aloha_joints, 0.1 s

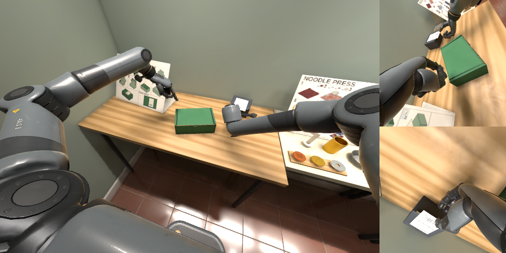R joints 100 28 -126 84 47 -47 -60, 740 -64 875, 98 -16 -11, -11 2 -99, 24, tips 17 27 123, 25 67 124, 6 67 124, -13 40 67. L joints 60 75 -51 85 110 -68 -41, 633 326 958, -1 5 -100, -51 86 5, 0, tips 35 -77 94, 29 -107 123, 6 -40 65, -13 -38 60. Torso joints 598. Head 18 47. Camera 126 25 1353, 65 21 -73, 31 -95 0
[1.051, 1.307, -0.897, 1.477, 1.924, -1.178, -0.715, 0.00, 0.035, -0.077, 0.094, 0.029, -0.107, 0.123, 0.006, -0.040, 0.065, -0.013, -0.038, 0.060, 1.744, 0.489, -2.195, 1.471, 0.827, -0.816, -1.041, 0.25, 0.017, 0.027, 0.123, 0.025, 0.067, 0.124, 0.006, 0.067, 0.124, -0.013, 0.040, 0.067, 0.598, 0.312, 0.820]

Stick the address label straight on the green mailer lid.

[1.051, 1.307, -0.896, 1.478, 1.924, -1.178, -0.714, 0.00, 0.036, -0.077, 0.095, 0.030, -0.110, 0.121, 0.006, -0.040, 0.065, -0.013, -0.038, 0.060, 1.725, 0.467, -2.193, 1.384, 0.866, -0.774, -1.101, 0.25, 0.017, 0.029, 0.123, 0.025, 0.067, 0.124, 0.006, 0.067, 0.124, -0.013, 0.040, 0.066, 0.598, 0.312, 0.820]
